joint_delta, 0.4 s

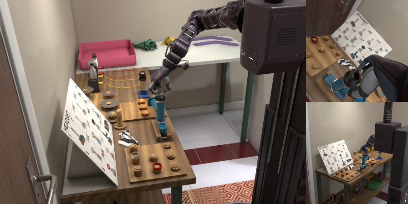R joints 36 75 -65 134 29 -58 61, 387 -221 996, 0 0 -100, 98 17 0, 19, tips 14 17 91, 14 60 92, 5 38 53, -9 35 47, -18 35 43. Torso joints 799. Base. Camera 611 913 1557, -15 -88 -46, -98 19 -4

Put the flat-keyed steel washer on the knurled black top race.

R489494495490483509504485t500504498i501493497m500499501r500500500l500500500
